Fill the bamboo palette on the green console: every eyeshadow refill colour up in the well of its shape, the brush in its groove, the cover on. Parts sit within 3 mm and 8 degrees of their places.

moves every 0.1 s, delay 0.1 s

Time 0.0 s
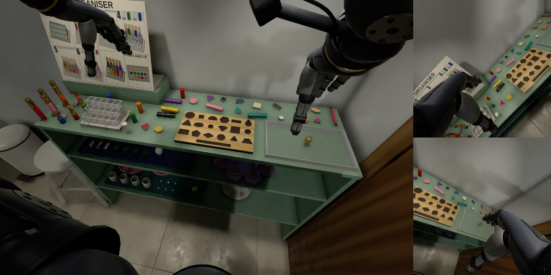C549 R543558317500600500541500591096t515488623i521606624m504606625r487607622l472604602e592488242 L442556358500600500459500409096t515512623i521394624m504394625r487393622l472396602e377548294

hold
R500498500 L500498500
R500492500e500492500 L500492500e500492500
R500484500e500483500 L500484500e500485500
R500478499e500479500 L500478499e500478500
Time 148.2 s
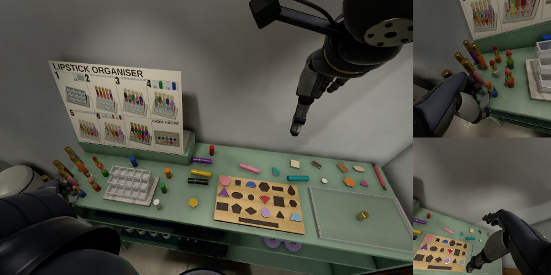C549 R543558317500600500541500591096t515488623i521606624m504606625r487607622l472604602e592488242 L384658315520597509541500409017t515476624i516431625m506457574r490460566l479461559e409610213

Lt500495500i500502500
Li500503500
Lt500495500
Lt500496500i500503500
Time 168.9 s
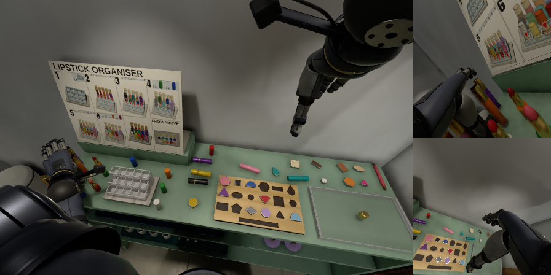C549 R543558317500600500541500591096t515488623i521606624m504606625r487607622l472604602e592488243 L375648347464580548548560436096t516535607i521370607m504370608r487370604l470376585e443634239

L502500490500498503500e508498491
L500500490500498504500t500502498e507498491
L498501489500498503500t499502498e504498491
L497501489500499502500e501498490
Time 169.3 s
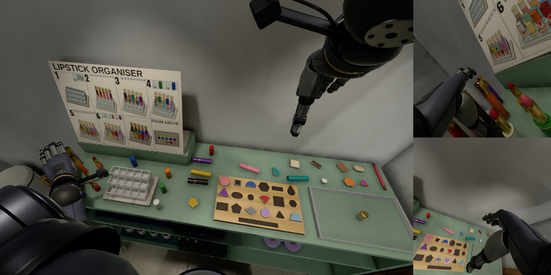C549 R543559317500600500541500591096t515488623i521606624m504606625r487607622l472604602e592488242 L376647342459578547547562437096t517536607i521370607m504370608r487370604l470376585e446634236

L496501490e496497489
L495501491e493496488
L494501492t498501499e492495489
L494501491e492495488
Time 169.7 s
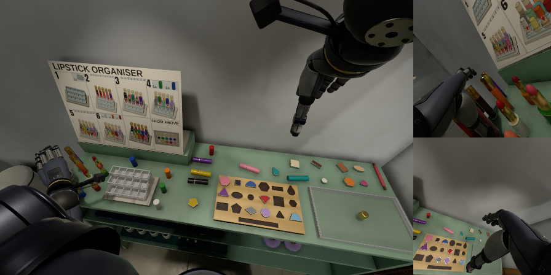C549 R543558317500600500541500591096t515488623i521606624m504606625r487607622l472604602e592488242 L374647338458578546547562437096t516537606i521370607m504370608r487370604l470376585e445632231

L496501491e493495488
L498500490e495495487
L499500490t498500500e497495488
L500501490e498495488
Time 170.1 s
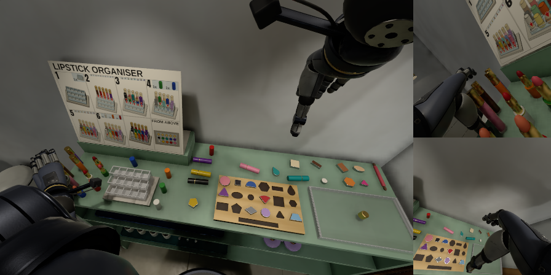C549 R543558317500600500541500591096t515488623i521606624m504606625r487607622l472604602e592488242 L373647334458578546547562437096t515537606i521370607m504370608r487370604l470376585e442630226

L500501491e498495488
L500500492t500500499e499495490
L500501495e500497494
Le500499498
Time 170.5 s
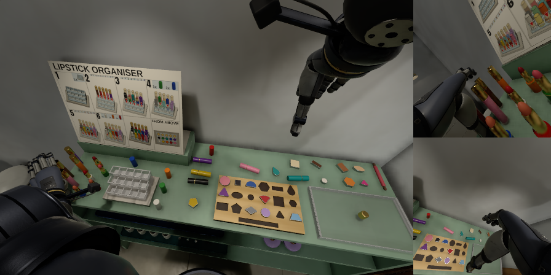C549 R543558317500600500541500591096t515488623i521606624m504606625r487607622l472604602e592488243 L373647330458578546547562437096t514536606i521370607m504370608r487370604l470376585e441628222

hold
L500500500t501501499
Lt501502499
L500498500e498499498
L500495500t501502499e495498497
